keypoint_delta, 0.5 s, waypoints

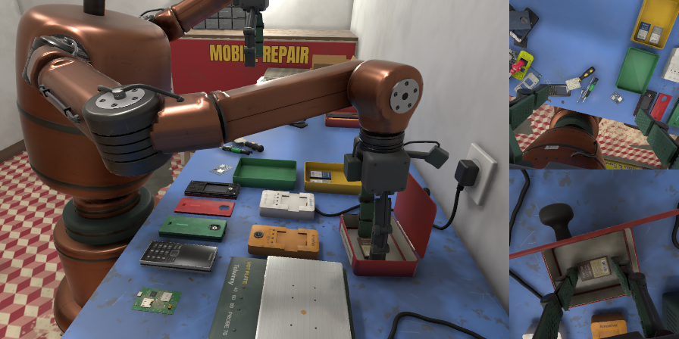R 208 382 473, 9 100 0, -1 1 -100, 62. L 0 149 895, 0 100 0, -14 0 -99, 138. Camera 409, 0 46 89, 100 0 0

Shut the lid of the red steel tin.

R496410500518498483518498514 L500500500
